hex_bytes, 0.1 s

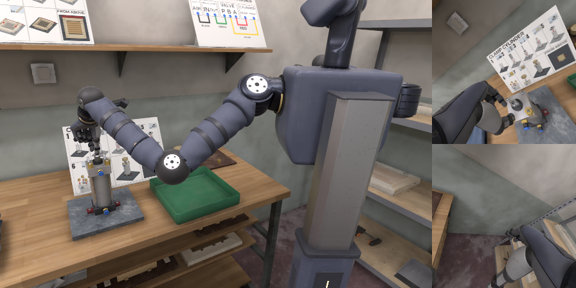R 433 279 1279, 0 100 0, 5 0 100, 96, tips 15 -12 123, 21 106 124, 4 106 125, -13 107 122, -28 104 102. L -405 371 850, 0 100 0, 65 0 -76, 10, tips 21 -29 123, 15 -64 125, 6 -44 63, -10 -42 56, -22 -41 51. Camera 647, 1 37 93, 100 -4 0

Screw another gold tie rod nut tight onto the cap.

8008008008008008000008008008008008008008008008008008008008008008009177E77BC8077FC79AD8C7F07FE7FD80080080080081E82280D82181380C81D812
